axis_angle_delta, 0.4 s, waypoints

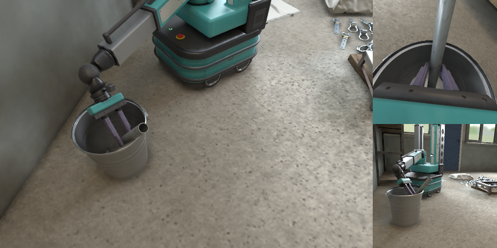R 714 443 209, -4 65 -76, 97 21 13, 39. Camera 797 1017 927, -34 -54 -77, -83 56 -3

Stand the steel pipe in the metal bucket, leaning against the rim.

position: -0.1 -0.1 0.0; rotation: -0.83 -0.50 0.25 0.2; gripper: 5.6
